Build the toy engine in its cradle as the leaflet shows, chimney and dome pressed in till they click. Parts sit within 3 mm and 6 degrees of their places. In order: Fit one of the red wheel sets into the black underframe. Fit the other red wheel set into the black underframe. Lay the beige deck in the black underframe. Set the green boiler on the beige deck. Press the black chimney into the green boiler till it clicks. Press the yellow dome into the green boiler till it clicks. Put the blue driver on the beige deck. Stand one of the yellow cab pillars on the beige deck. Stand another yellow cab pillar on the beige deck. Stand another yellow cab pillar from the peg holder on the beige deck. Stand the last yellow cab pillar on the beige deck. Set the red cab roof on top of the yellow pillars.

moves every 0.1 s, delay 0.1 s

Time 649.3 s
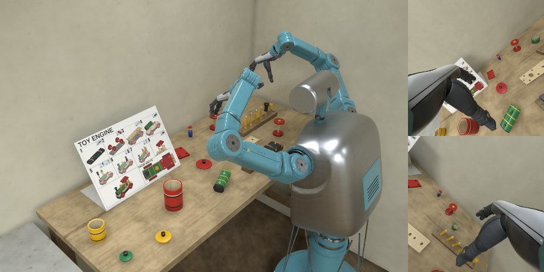C532 R566696690500600500423500563096t515488623i521606624m504606625e645684695 L519697592500600500577500436096t515512623i521394624m504394625e514680515

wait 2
R500501500 L500501500
Re501498500 Le500498499
hold
R500500500e503496500 L500500500e501495497
Re503495500 Le501495497
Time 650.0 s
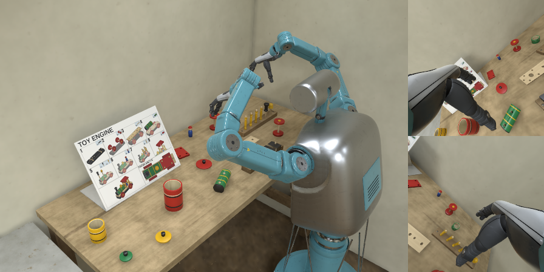C532 R566696690500600500423500563096t515488623i521606624m504606625e646683695 L519697592500600500577500436096t515512623i521394624m504394625e514679515

Re504493499 Le501493496
Re504494500 Le501494496
Re505493500 Le501492496
Re505492499 Le501492495
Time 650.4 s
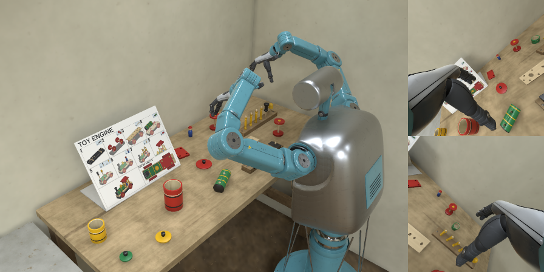C532 R566696690500600500423500563096t515488623i521606624m504606625e647680695 L519697593500600500577500436096t515512623i521394624m504394625e514676513

R500501500e505491499 L500501500e502491495
Re505491499 Le502490495
Re506489499 Le502488495
Re506488499 Le502488495
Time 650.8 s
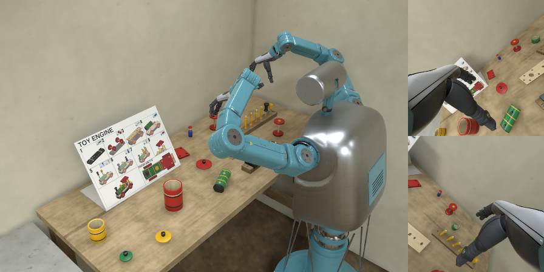C532 R566696690500600500423500563096t515488623i521606624m504606625e650676695 L519697593500600500577500436096t515512623i521394624m504394625e515672511

Re506488499 Le502488495
Re505488499 Le502487495
Re506487498 Le502486495
Re505487498 Le502486495
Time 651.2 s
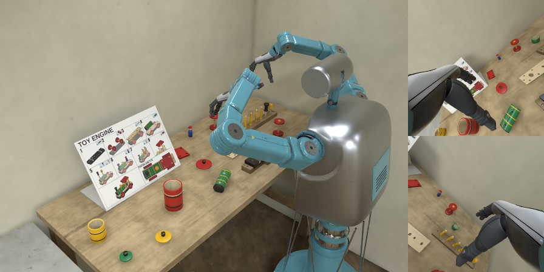C532 R566696690500600500423500563096t515488623i521606624m504606625e652670694 L519697593500600500577500436096t515512623i521394624m504394625e516666509

Re505487498 Le502486496
Re505487498 Le502486496
Re505487498 Le502487496
Re504488498 Le501488497
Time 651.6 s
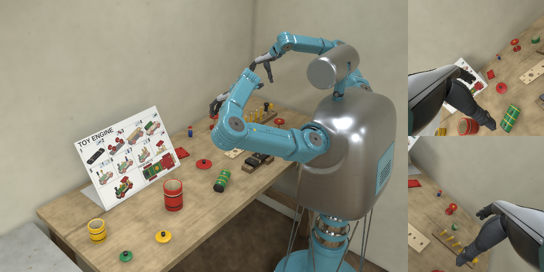C532 R566697690500600500423500564096t515488623i521606624m504606625e654665693 L519697593500600500577500436096t515512623i521394624m504394625e517660507

Re504488498 Le501487497
Re503487498 Le502486497
Re503488498 Le501488498
R500500500e503488498 Le501488498
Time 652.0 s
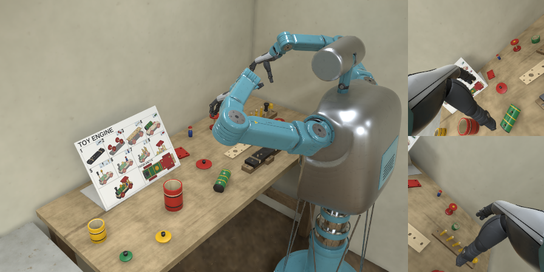C532 R566697690500600500423500564096t515488623i521606624m504606625e655660693 L519697593500600500577500436096t515512623i521394624m504394625e517655506

Re503488498 Le501487499
Re502488498 Le501487499
Re502487498 Le501487499
Re502488498 L500500500e501487499
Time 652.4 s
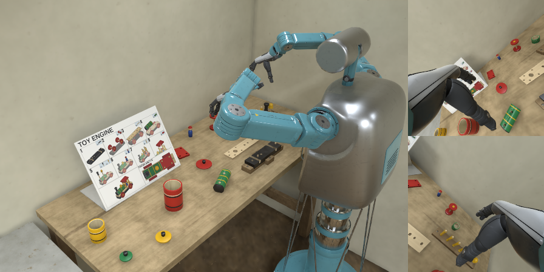C532 R566697690500600500423500563096t515488623i521606624m504606625e656654692 L519697593500600500577500436096t515512623i521394624m504394625e518649506

Re502488498 Le501487500
Re501488498 Le500487499
R500499500e501487498 Le500487500
Re501486498 Le500485500
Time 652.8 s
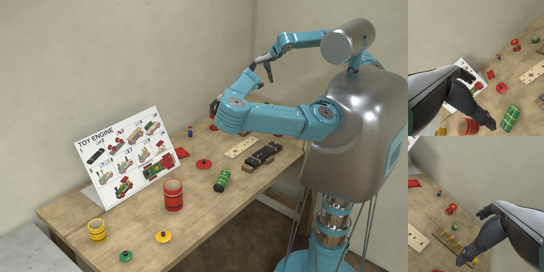C532 R566696690500600500423500563096t515488623i521606624m504606625e657649691 L519697593500600500577500436096t515512623i521394624m504394625e518644506

Re501485498 Le501485501
Re501488498 Le500488501
Re501490499 Le500490501
R500499500e500491499 L500499500e500491501
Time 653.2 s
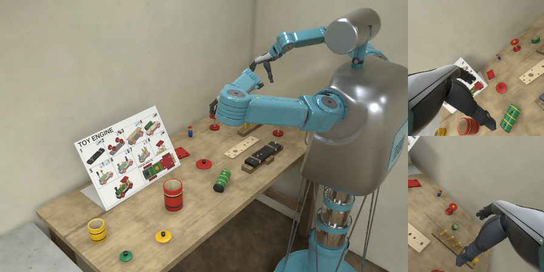C532 R566696690500600500423500563096t515488623i521606624m504606625e657644690 L519697593500600500577500436096t515512623i521394624m504394625e518638506

Re500492499 Le500493500
Re500493499 L500499500e500493500
Le500494500
hold
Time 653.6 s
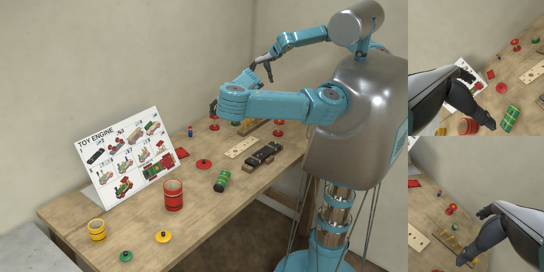C532 R566696690500600500423500564096t515488623i521606624m504606625e657641690 L519697593500600500577500436096t515512623i521394624m504394625e518635507

Re500495500 Le500496501
R500499500
R500498500 L500498500
Re500499500 Le500498500
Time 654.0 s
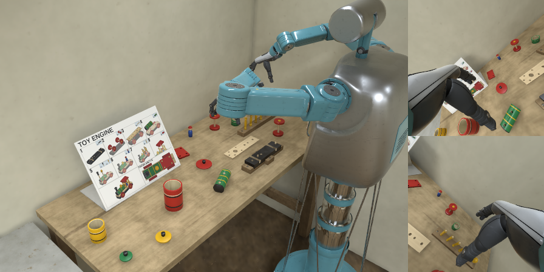C532 R566696690500600500423500563096t515488623i521606624m504606625e657639690 L519697593500600500577500436096t515512623i521394624m504394625e518634507

L500499500
hold
hold
hold
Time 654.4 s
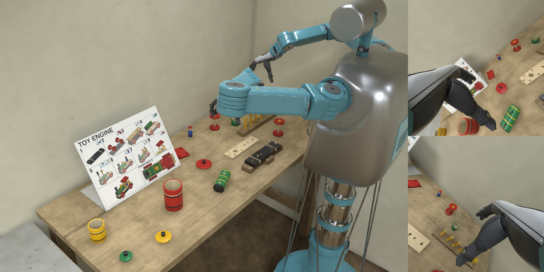C532 R566696690500600500423500564096t515488623i521606624m504606625e657639690 L519697593500600500577500436096t515512623i521394624m504394625e518634507

L499499499
L494499495500502500500
L489502489500504500500
L483511478500507500500
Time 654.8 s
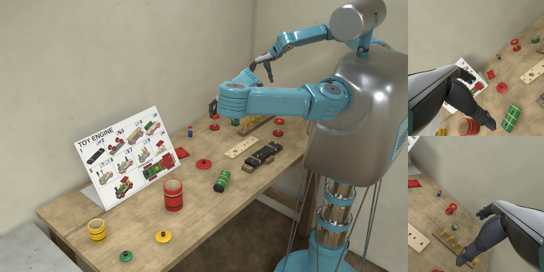C532 R566696690500600500423500564096t515488623i521606624m504606625e657639690 L517697590500600500575500434096t515512623i521394624m504394625e519635503

L480521468500510500500
L482527461500512500500
L487530458500512500500
L494530457500512500500
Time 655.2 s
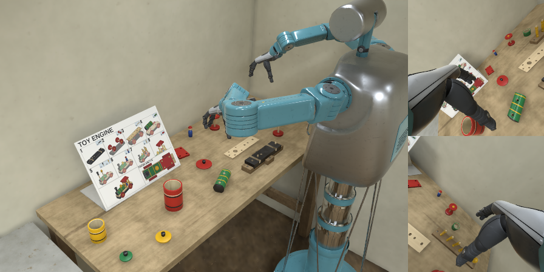C532 R566696690500600500423500563096t515488623i521606624m504606625e657639690 L510707575500600500564500423096t515512623i521394624m504394625e526642485

L500530456500511500500
L506529455500511500500
L510528455500510500500
L515527456500509500500
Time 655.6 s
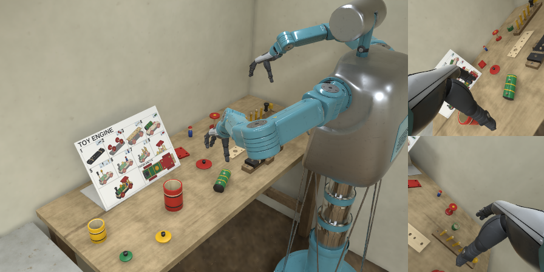C532 R566696690500600500423500563096t515488623i521606624m504606625e657639690 L512720556500600500551500414096t515512623i521394624m504394625e539647468

L518526457500509500500
L519523462500507500500
L518519468500505500500
L514514477e519500488
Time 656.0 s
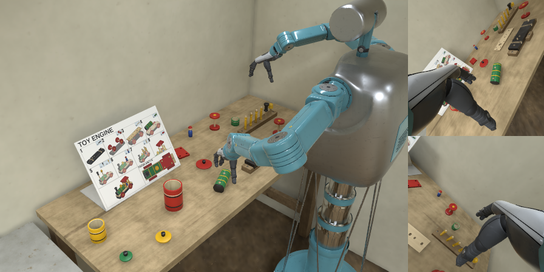C532 R566696690500600500423500563096t515488623i521606624m504606625e657639690 L518729542499600501542501409096t515512623i521394624m504394625e549648460

L509510486e511501494
L505507494e506503497
L502504497e501500499
L500502499e500500500
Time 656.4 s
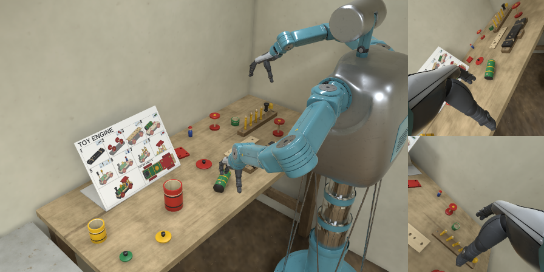C532 R566696690500600500423500564096t515488623i521606624m504606625e657639690 L522733536500600501541501409096t515512623i521394624m504394625e555649456

hold
L500500500500501500500
hold
hold
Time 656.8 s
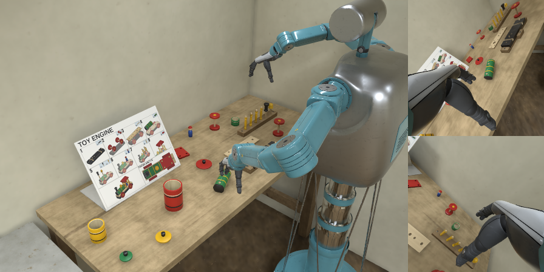C532 R566696690500600500423500564096t515488623i521606624m504606625e657639690 L522733536500600501540501408096t515512623i521394624m504394625e555648456

B500500501
B501501507
B503502519
B505503533
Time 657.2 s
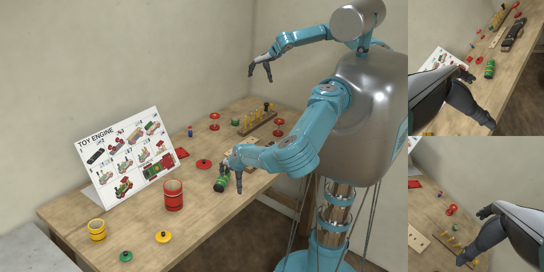C532 R562696688500600500421500561096t515488623i521606624m504606625e653639690 L522733533500600501543501410096t515512623i521394624m504394625e557648454

B506504546
B508505556
B509506564
B510506570
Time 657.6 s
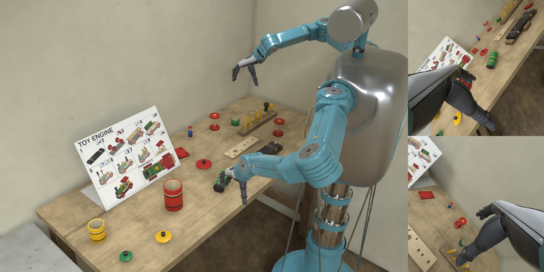C532 R542696677500600500413500550096t515488623i521606624m504606625e635639692 L524733518499600501555501416096t515512623i521394624m504394625e568648446

B510507572
B510507572
B509506569
B509506564
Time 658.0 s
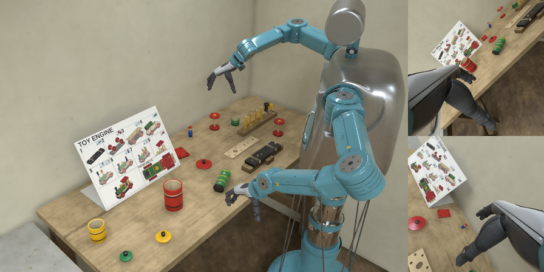C532 R511696650500600500404500527096t515488623i521606624m504606625e594639687 L533733492499600501574501432096t515512623i521394624m504394625e595648432

B508505555
B506504545
B504503533
B503502520
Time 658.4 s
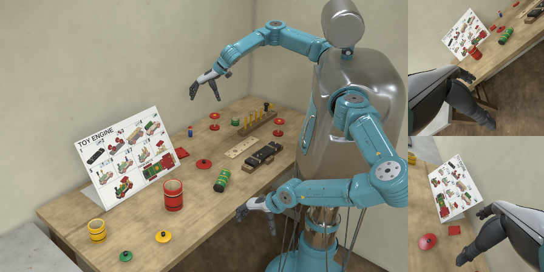C532 R496696632500600500401500513096t515488623i521606624m504606625e574639679 L541733478499600500582501443096t515512623i521394624m504394625e611648428

hold
hold
hold
hold
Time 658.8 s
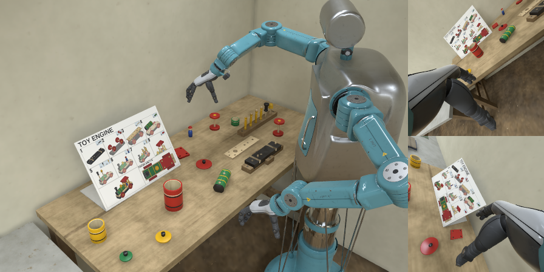C532 R495696630500600500401500512096t515488623i521606624m504606625e572639679 L541733477499600500583501444096t515512623i521394624m504394625e612648427

hold
hold
hold
R503496501500497498500t500501500i500499500m500499500
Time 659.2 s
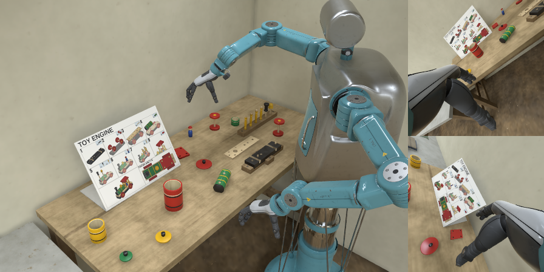C532 R495696630500600500401500512096t515488623i521606624m504606625e572639679 L541733477499600500583501444096t515512623i521394624m504394625e612648427

R507491503500494496500t500506501i500494501m500493500
R515487509499490493500t500511501i500489501m500488500
R523487515499488491500t500515501i500486501m500488500
R529488519500486489500t500513500i500488500m500488500
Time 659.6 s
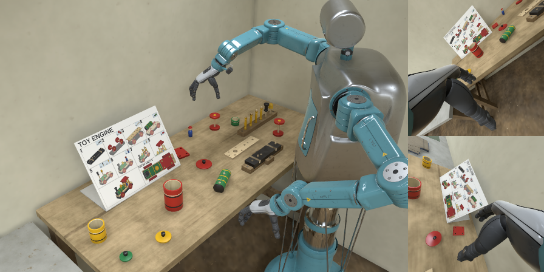C532 R502692634509600500400509499080t515499624i521594626m504595625e577637683 L541733477499600500583501444096t515512623i521394624m504394625e612648427

R532490521501485488500t500512500i500489500m500488500
R532493523502484488500t500513500i500489500m500488500
R532495523502484488500t500513500i500489500m500488500
R531497523503484488500t500511500i500488500m500488500
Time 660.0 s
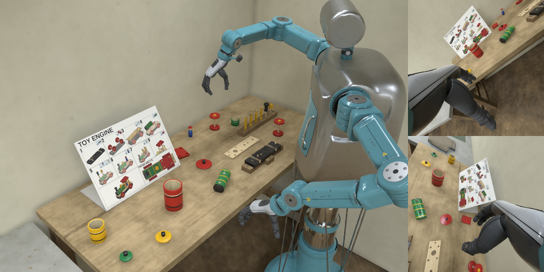C532 R516688643525597506406526477049t515515625i521579626m504580625e586636688 L541733477499600500583501444096t515512623i521394624m504394625e612648427

R529499523503485488500t500499500i500499500m500499500
R526502523504485488500t500507499i500494499m500497499
R525504522505485489500t500501500i500496500m500497500
R523506521506484489500t500504500i500496500m500495500e506497502
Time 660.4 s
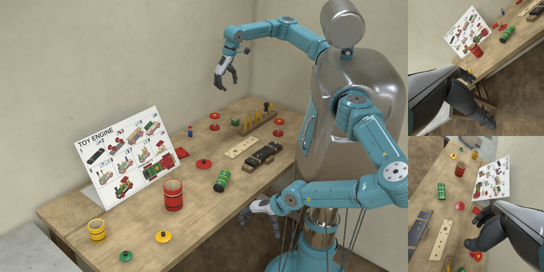C532 R528689653537591519419542459036t515522624i521571625m504574625e591637691 L541733477499600500583501444096t515512623i521394624m504394625e612648427

R521508521506484489500t500503500i500498500m500499500
R518510520507485490500t501515497i500491498m500496499
R516512519507485490500t500502500i500498500m500499500
R514514518508485491500t500497501i500503501
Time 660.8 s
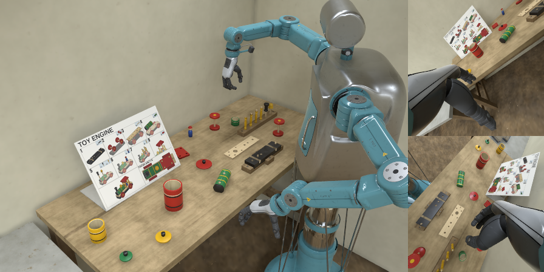C532 R536692663544582536437557447023t516530623i521565625m504570625e592637691 L541733477499600500583501444096t515512623i521394624m504394625e612648427

R512515517508485492500i500505501
R511517517509484492500
R509519517509484492500
R506521515510485493500
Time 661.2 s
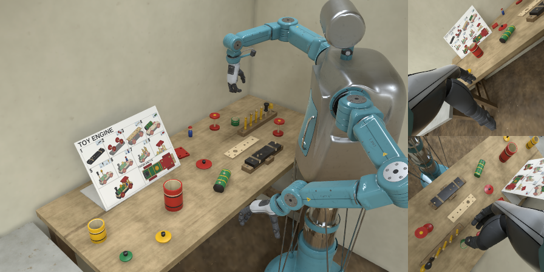C532 R541699671542571556457570443032t515524625i521570626m504571625e591639691 L541733477499600500583501444096t515512623i521394624m504394625e612648427

R503522515510485494500
R501524514510485494500
R500525514510485494500
R498527513511484495500
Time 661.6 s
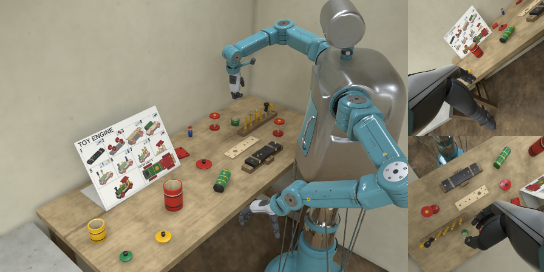C532 R541709678534558574476581447032t515524625i521570626m504571625e587642689 L541733477499600500583501444096t515512623i521394624m504394625e612648427

R495529512511484496500e487507493
R493530511511484497500e484508491
R491531511511484498500
R489533510511484499500
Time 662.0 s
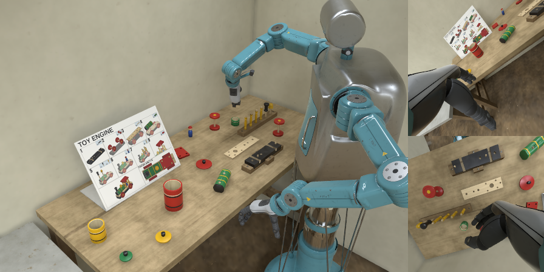C532 R538721684517543589492590458032t515524625i521570626m504571625e581646686 L541733477499600500583501444096t515512623i521394624m504394625e612649427

R487534510511485499500
R486535509511485499500
R484536509511484500500
R481537508511484501500
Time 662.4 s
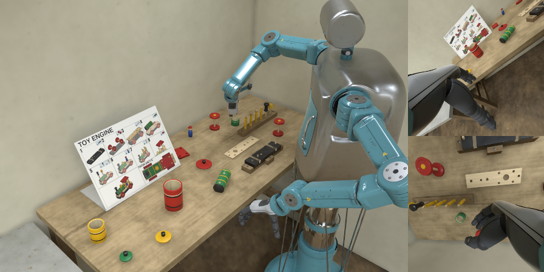C532 R531735688497527596501596473032t515524625i521570626m504571625e574654680 L541733477499600500583501444096t515512623i521394624m504394625e612648427

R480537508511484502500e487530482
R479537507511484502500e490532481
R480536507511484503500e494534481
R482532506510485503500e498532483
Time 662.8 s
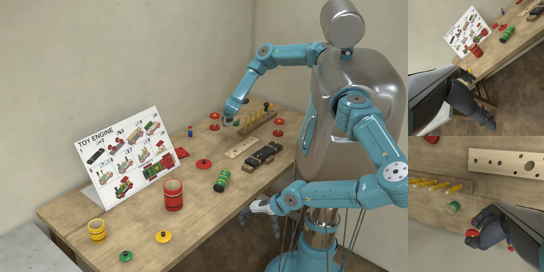C532 R521750691475511596503599490032t515524625i521570626m504571625e569668672 L541733477499600500583501444096t515512623i521394624m504394625e612648427

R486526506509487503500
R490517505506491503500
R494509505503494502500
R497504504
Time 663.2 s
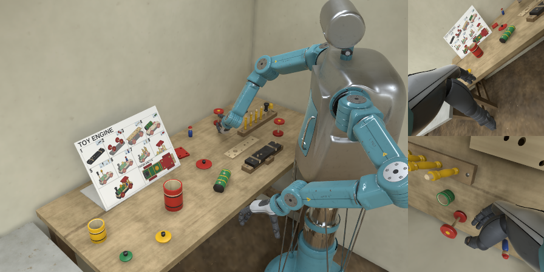C532 R516758693461500592500600500032t515524625i521570626m504571625e569676667 L541733477499600500583501444096t515512623i521394624m504394625e612649427

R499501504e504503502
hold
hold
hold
